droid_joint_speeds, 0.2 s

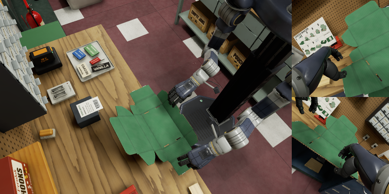R joints 3 3 -41 117 -28 -72 32, 446 -38 963, 31 2 -95, 95 7 31, 42, tips 15 17 125, 21 75 126, 3 75 125, -13 72 121, -28 75 110. L joints 2 24 7 100 12 -75 -4, 573 210 987, 21 -17 -96, -98 -3 -21, 45, tips 15 -17 124, 24 -77 125, 6 -77 125, -10 -40 67, -22 -39 59. Torso joints 641. Base. Camera 859 267 1899, -27 -39 -88, -87 50 5

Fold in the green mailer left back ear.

[0.24, 0.74, 0.10, -0.09, 1.18, -0.53, -0.70, 0.54, 0.000, 0.005, -0.002, 0.000, 0.000, 0.000, 0.005, 0.003, -0.002, 0.000, 0.009, 0.003, 0.002, 0.009, -0.002, -0.01, 0.05, -0.02, -0.21, 0.01, 0.14, -0.05, 0.53, 0.000, 0.000, 0.000, 0.000, 0.000, 0.000, 0.000, 0.000, 0.000, 0.000, 0.000, 0.000, 0.000, 0.000, 0.000, 0.000, 0.000, 0.000, 0.00]
